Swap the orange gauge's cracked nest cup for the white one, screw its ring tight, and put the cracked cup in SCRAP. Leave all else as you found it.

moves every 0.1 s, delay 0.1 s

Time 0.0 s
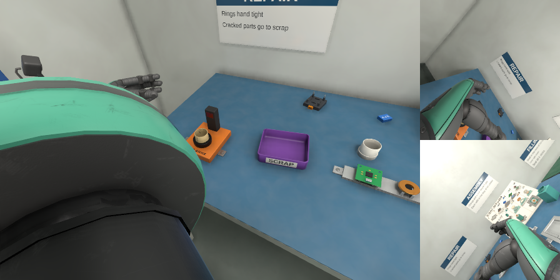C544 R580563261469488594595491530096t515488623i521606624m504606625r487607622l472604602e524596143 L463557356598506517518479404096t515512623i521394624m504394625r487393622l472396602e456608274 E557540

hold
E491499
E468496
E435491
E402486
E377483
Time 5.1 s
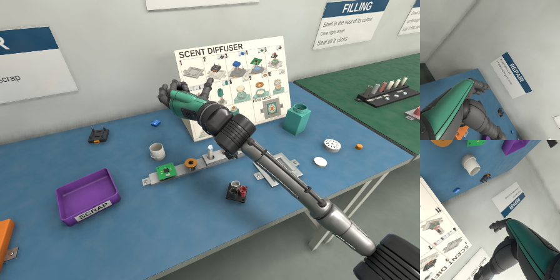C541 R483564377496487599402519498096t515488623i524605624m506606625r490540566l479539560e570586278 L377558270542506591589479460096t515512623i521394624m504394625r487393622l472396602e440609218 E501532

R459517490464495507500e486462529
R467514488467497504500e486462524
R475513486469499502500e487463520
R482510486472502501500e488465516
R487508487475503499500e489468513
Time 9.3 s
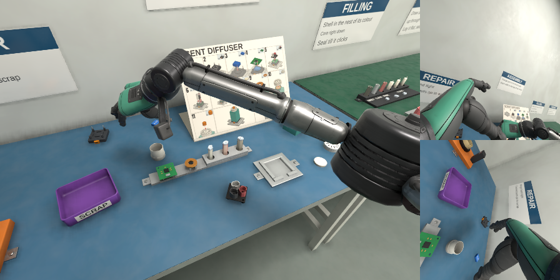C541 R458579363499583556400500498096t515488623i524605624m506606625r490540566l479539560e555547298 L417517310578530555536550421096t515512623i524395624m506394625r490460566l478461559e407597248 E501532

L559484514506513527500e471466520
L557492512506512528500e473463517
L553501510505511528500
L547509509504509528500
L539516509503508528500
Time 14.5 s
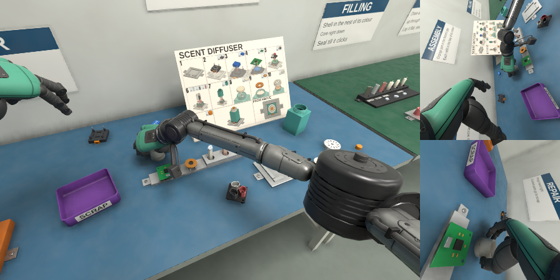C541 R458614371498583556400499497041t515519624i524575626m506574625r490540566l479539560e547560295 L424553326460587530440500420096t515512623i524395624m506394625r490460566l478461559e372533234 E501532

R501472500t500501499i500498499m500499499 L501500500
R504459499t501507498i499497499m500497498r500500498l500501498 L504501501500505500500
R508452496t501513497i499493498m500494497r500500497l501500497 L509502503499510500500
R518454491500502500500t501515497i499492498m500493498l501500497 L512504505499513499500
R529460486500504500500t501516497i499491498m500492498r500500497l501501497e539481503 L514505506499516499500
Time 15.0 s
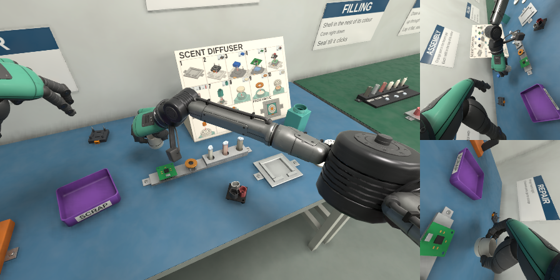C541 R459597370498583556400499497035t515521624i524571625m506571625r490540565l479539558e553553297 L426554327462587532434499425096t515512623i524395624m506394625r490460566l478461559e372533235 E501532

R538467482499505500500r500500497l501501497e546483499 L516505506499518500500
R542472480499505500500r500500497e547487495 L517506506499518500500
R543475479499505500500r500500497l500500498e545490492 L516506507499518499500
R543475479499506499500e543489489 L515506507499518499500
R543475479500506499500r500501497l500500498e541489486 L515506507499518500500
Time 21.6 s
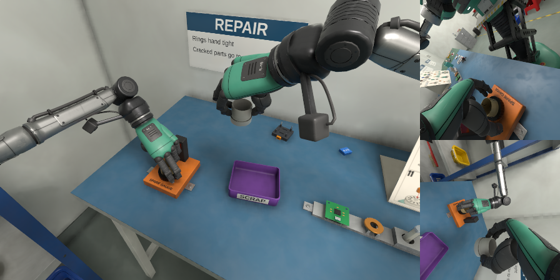C541 R516558342512583554402499522034t516521624i524571625m506570625r490543556l478542551e608537277 L472607347513598511437500577071t515496625i524410626m507411625r490460566l478461559e411555292 E501532

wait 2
L500501500
L500503500
L500504500
L500504500
L500503500
L500503499
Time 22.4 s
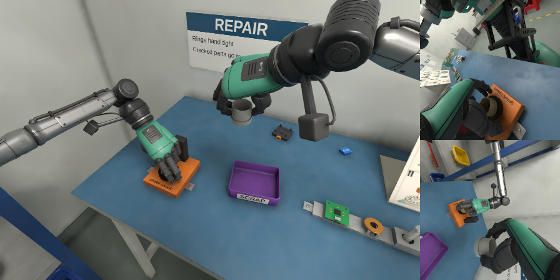C541 R516558342512583554402499522034t516521624i524571625m506570625r490543556l478542551e608537277 L472609347513598511437500577071t515496625i524410626m507411625r490460566l478461559e411556292 E501532

L500504499
Rt500516497 L500504500
L500503500
L500503500
L500500500
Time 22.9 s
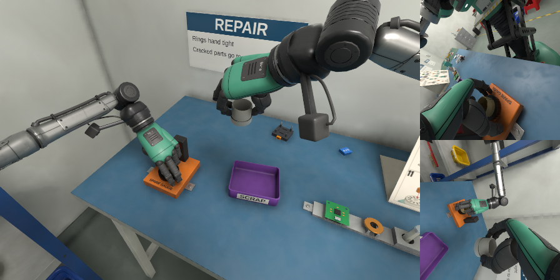C541 R516558342512583554402499522034t515521624i524571625m506570625r490543556l478542551e608537277 L472611347513598511437500577071t515496625i524410626m507411625r490460566l478461559e412557292 E501532

hold
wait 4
L500498500t500499500i500503500m500503500
L501497501t500493500i500508500m500509500
Lt500490500i500511500m500512500
Lt500490500i500511500m500512500
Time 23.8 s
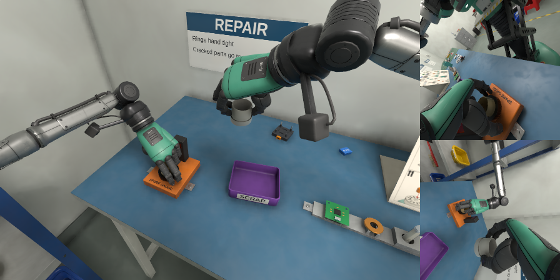C541 R516558342512583554402499522034t515521624i524571625m506570625r490543556l478542551e608537277 L472610347513598511437500577066t515494625i524413626m507414625r490460566l478461559e412556292 E501532

L500500499500494500500t500491500i500508500m499499500
L499500500500488500500t500491500i500498500
L499500501500486500500t501491499i499504499m499506498r500500499l501500499
L500500500500485500500t502481496i498511498m500515496r500500497l501500497
L500500500500485500500t503474493i498519497m500522495
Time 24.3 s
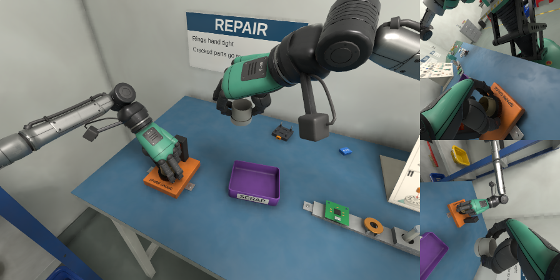C541 R516558342512583554402499522034t515521624i524571625m506570625r490543556l478542551e608537277 L472610347512598513427500568052t514484625i524418626m506415626r490460566l479461559e409557290 E501532

L500499501500485500500t505473493m499520495r500500497
L500499501500484500500t507471492i497518497m499521495r500500497l500500498
L499499502501484500500i497517497l501500498
L499499502501484500500r500500497l501499498
L499499502501484500500t507470493r500500497l500499498
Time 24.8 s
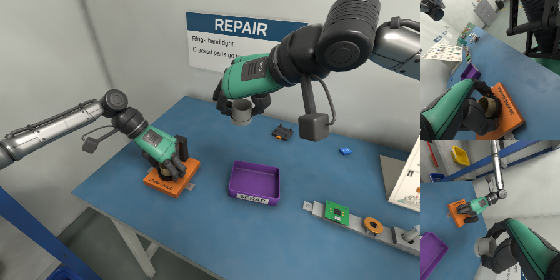C541 R516558342512583554402499522034t515521624i524571625m506570625r490543556l478542551e608537277 L473610347508599515412500548049t513484624i525422625m507418625r490460562l479461556e402558285 E501532

L498499502500484500500e489495492
L498499502500485500500r500499497l500500498
L497499502501491500500
Lt502470493i497518497m499520496l500499498
hold
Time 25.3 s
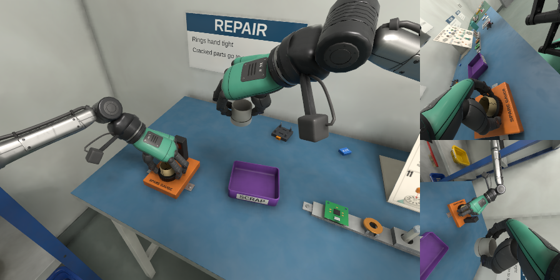C541 R516558342512583554402499522034t515521624i524571625m506570625r490543556l478542551e608537277 L473610347504599517403500523049t518484624i525421625m507419625r490459557l479460552e397557282 E501532

Lt501471493r499499499
L499500500500500500500
hold
Rt502516496 Lt500471493r500498499
hold
L500500500
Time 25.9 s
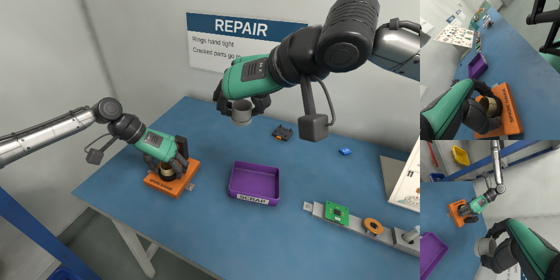C541 R516558342512583554402499522034t515521624i524571625m506570625r490543556l478542551e608537277 L473610347505598517403501523049t518484624i524421625m506419626r490458556l478459551e397557281 E501532

hold
Lt499470492m500518495
hold
L500500500
hold
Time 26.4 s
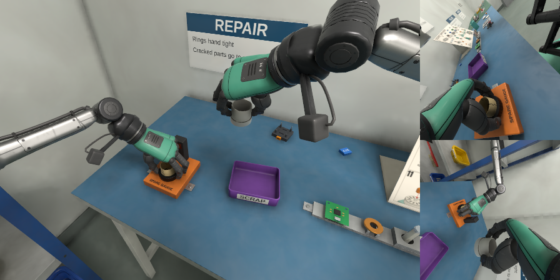C541 R516558342512583554402499522034t516521624i524571625m506570625r490543556l478542551e608537277 L474610347504598517403500523049t517485624i524421625m506420626r490457556l478459551e397557282 E501532

hold
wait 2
L498499501500497500500t499482497i499509499m500510498
L496499502500494500500t500498500i500501500m500501500
L496500503500494501500t500501500i500499500m500499500
L498500503500496501500t500502500i499499500
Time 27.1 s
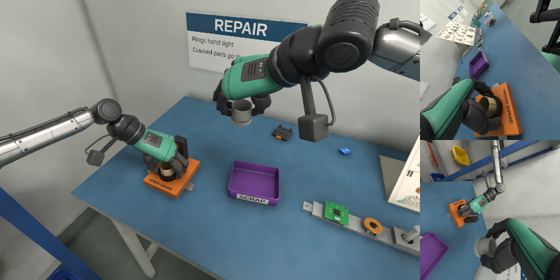C541 R516558342512583554402499522034t516521624i524571625m506570625r490543556l478542551e608537277 L473610347503599517402500518052t516485624i524419626m506417626r490457556l478459551e396557281 E501532

L503500506499503501500t500503500i499500500m500500499
L508500508498512501500t500504500i499500500m500499500
L511499503497516500500t500509500i500494500m500494500r500501502l500501502
L511499493497517501500t499514500i500488500m500489500r500502506l501502505
L506499485497517501500t498516499i500486500m500487500r500501505l500501504
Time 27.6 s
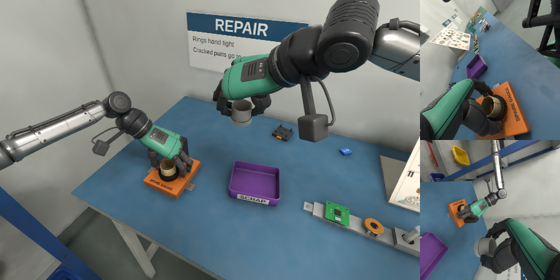C541 R516558342512583554402500522034t516521624i524571625m506570625r490543556l478542551e608537277 L476610348504599513406500533066t517495624i524414626m506413626r490458557l478459552e402558285 E501532

L501499480497516501500t498512499i500492500m500492500r500501503
L500499480497513501500t499507499r500502504l500500502
L501500482498510501500t500499500
L505500484498506500500t501495501e497498499
L509500486499502500500t501493501r500500502l500500502
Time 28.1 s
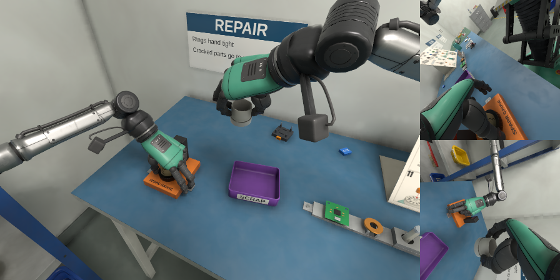C541 R516558342512583554402499522034t516521624i524571625m506570625r490543556l478542551e608537277 L477610339505600508417500555092t515510623i524404626m506403626r490461564l478460557e404558287 E501532

L513499488t500491502
L516499490t498490502
L517500493t496491501r500499501l501500501
L516500497t495492501
L515500502t493495500
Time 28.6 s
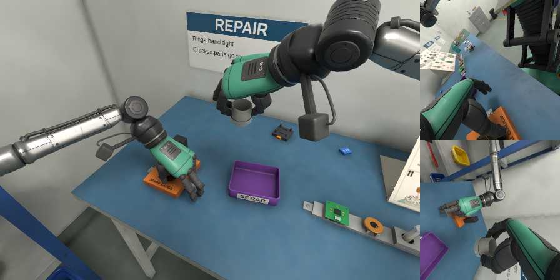C541 R516558342512583554402499522034t516521624i524571625m506570625r490543556l478542551e608537277 L484610333504600507417500556083t519501625i524404626m506403626r490460566l479460559e404558287 E501532

L514500505t493498500l500501501
L512500507t493500499
L510500509t494503499
L508500511t498505499
L505499513t500505500
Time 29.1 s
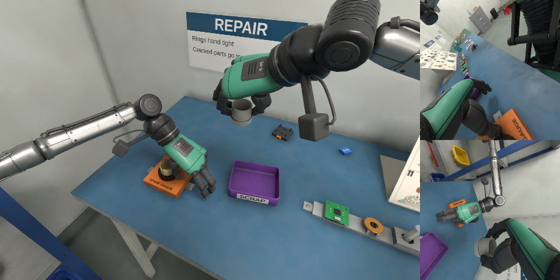C541 R516558342512583554402499522034t516521624i524571625m506570625r490543556l478542551e608537277 L490610336505600507417500556079t512497625i524404626m506403626r490460566l479461560e410559290 E501532

L501499514t501506499
L498499514t500508499
L495500513t501510499
L491500513t501512498
L488500511t504513498
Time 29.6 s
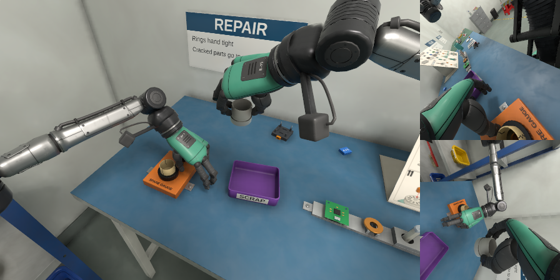C541 R516558342512583554402499522034t516521624i524571625m506570625r490543556l478542551e608537277 L491610343505600507417500556079t510497625i524404626m506403626r490460566l479461560e415559293 E501532

L486500508t506512498
L484500504t508511499e494495498
Rt500516497m500493499 L483500501t511508499
L484499497t513504500
L486500493t513499501
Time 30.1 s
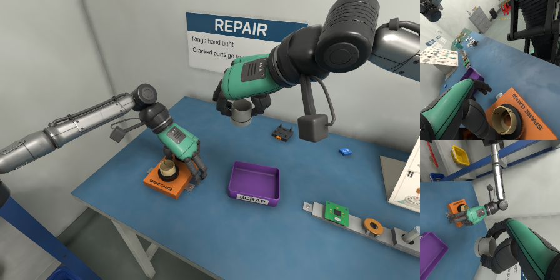C541 R516558342512583554402499522034t515521624i524571625m507570625r490543556l478542551e608537277 L484610347505600507418500557094t509512622i524404626m506403626r490460566l479461560e415557293 E501532

L487500491t513495502
L490500488t511492502
L493500486t507490502
L496500485t503489502
L499500484t500489502
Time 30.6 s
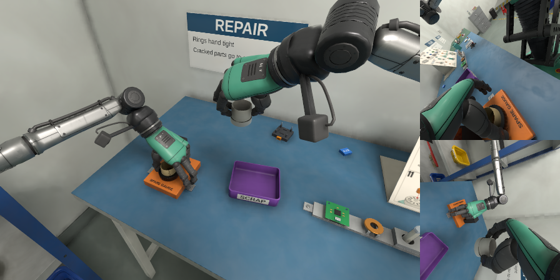C541 R516558342512583554402499522034t515521624i524571625m507570626r490543556l478542551e608537277 L478610343504600508417499556091t522510623i524404626m506403626r490460566l479461560e409557290 E501532

L502499485t498490502
L505499486t496490502
L508500487t494492501
L510500489t493493501
L512500491t492495500
